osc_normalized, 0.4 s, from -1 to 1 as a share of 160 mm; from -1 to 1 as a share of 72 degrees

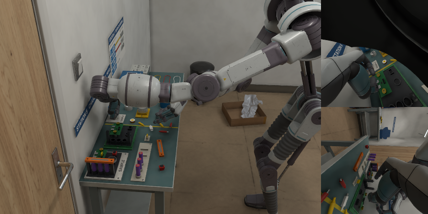R 669 256 908, 85 5 -53, 1 99 11, 33, tips 21 22 153, 21 97 155, 8 55 93. L 878 269 908, 0 0 -100, 0 100 0, 0, tips 24 -45 133, 27 -71 136, 9 -54 93. Base. Camera 504 1614 1807, 10 -85 -52, -99 -11 -1

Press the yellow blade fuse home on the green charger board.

[0.082, 0.090, -0.086, 0.007, -0.006, -0.001, 0.73, 0.003, 0.028, -0.006, 0.010, -0.055, -0.006, 0.000, 0.000, 0.000, 0.000, 0.000, 0.000, 0.000, 0.000, 0.000, 1.00, 0.000, 0.000, 0.000, 0.000, 0.000, 0.000, 0.000, 0.000, 0.000, 0.000, 0.000, 0.000]
